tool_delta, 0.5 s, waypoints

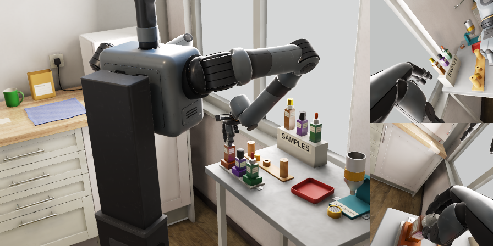R 135 773 1656, -3 100 3, -16 -3 99, 20, tips 16 28 123, 25 65 124, 6 64 124, -13 41 58. L 101 612 1925, 26 96 -9, -91 27 31, 96, tips 17 13 122, 29 -106 123, 6 -107 125, -18 -107 121. Camera 898, -2 38 92, 100 6 0

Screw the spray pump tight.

R500500501498496630485t503524492i499487496m500488495r500500499 L500500500
